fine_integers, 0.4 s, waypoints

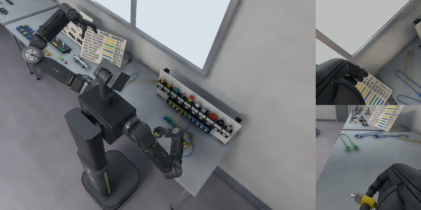R 309 -164 56, -53 30 -79, 45 89 4, 4, tips 15 26 91, 15 47 93, 5 38 53, -8 36 47, -18 35 43. L 289 444 587, 0 0 -100, -100 0 0, 81, tips 13 10 103, 18 -89 104, 3 -90 105, -11 -90 102, -24 -88 86. Base. Camera -333 -537 1390, 52 32 -79, 65 -75 13
30939,-16387,5609,-5592,-24398,-2408,391,1476,2562,9057,1523,4662,9312,549,3765,5311,-837,3574,4720,-1807,3472,4330,28909,44427,58722,22201,-22195,-6,8060,1262,1036,10329,1773,-8905,10425,334,-8954,10525,-1054,-9012,10210,-2366,-8788,8574,0,0,0

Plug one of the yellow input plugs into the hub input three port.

35329,-17990,9656,-8907,-21682,-3468,0,1574,3167,8853,1656,3844,8818,549,3764,5210,-851,3521,4750,-1807,3472,4230,28903,44418,58726,22206,-22203,-16,8060,1262,1036,10329,1773,-8905,10425,334,-8955,10525,-1054,-9012,10210,-2366,-8788,8574,-6,-3,1
